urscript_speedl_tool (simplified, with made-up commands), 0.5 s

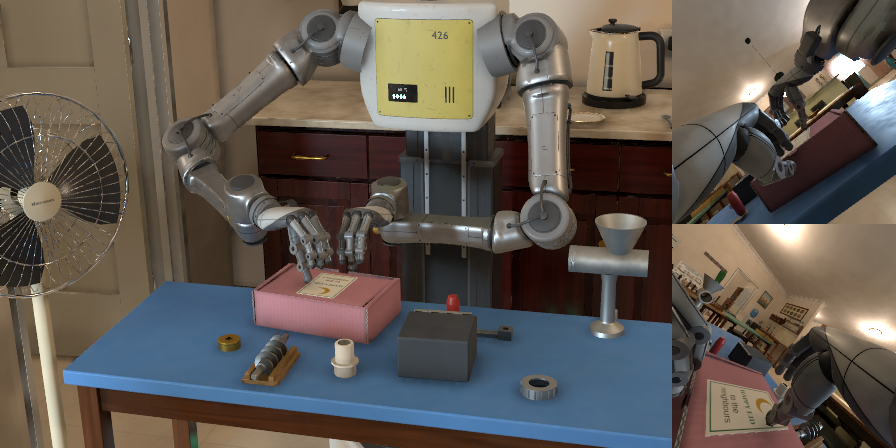R -59 732 1875, 40 74 -54, 44 -67 -60, 47, tips 11 3 135, 25 66 135, 7 66 135, -11 67 131. L -2 777 1996, -21 68 -71, 29 73 62, 15, tips 16 -35 134, 25 -66 135, 7 -66 135, -11 -66 131. Base. Camera 854, -1 33 94, 100 4 0

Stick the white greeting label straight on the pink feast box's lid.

right: speedl(in_tool([-0.048, 0.004, 0.040, 0.00, -0.01, 0.01]), a=5)
right: rq_move(218)
right: set_thumb([0.010, 0.061, -0.003])
right: set_index([0.000, 0.000, 0.000])
right: set_middle([0.000, 0.000, 0.000])
right: set_ring([0.000, 0.000, 0.000])
left: speedl(in_tool([0.003, 0.023, 0.046, -0.06, 0.20, 0.01]), a=5)
left: rq_move(218)
left: set_thumb([0.000, 0.000, 0.000])
left: set_index([0.000, 0.000, 0.000])
left: set_middle([0.000, 0.000, 0.000])
left: set_ring([0.000, 0.000, 0.000])
set_base([0.000, 0.000, 0.000])
